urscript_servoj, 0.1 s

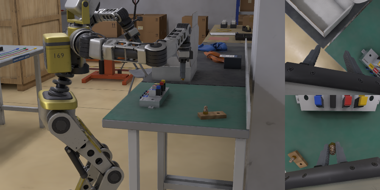R joints 84 44 -72 94 -94 104 -113, 478 -221 932, 0 0 -100, 32 95 0, 18. L joints 116 60 -96 132 -98 84 73, 409 200 1005, 50 0 -87, 0 -100 0, 64. Torso joints 336. Base. Camera -251 -1860 1340, 30 92 -27, 95 -31 -1
servoj([1.4650, 0.7725, -1.2568, 1.6328, -1.6367, 1.8123, -1.9794]) # right
rq_move(214) # right
servoj([2.0259, 1.0420, -1.6749, 2.3121, -1.7082, 1.4731, 1.2785]) # left
rq_move(107) # left
set_torso([0.336])
set_base([0.000, 0.000, 0.0000])

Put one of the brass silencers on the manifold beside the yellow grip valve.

servoj([1.5235, 0.6932, -1.3346, 1.6722, -1.5898, 1.7772, -2.0128]) # right
rq_move(255) # right
servoj([2.0300, 1.0418, -1.6719, 2.3095, -1.7020, 1.4756, 1.2754]) # left
set_torso([0.334])
set_base([0.000, 0.000, -0.0002])
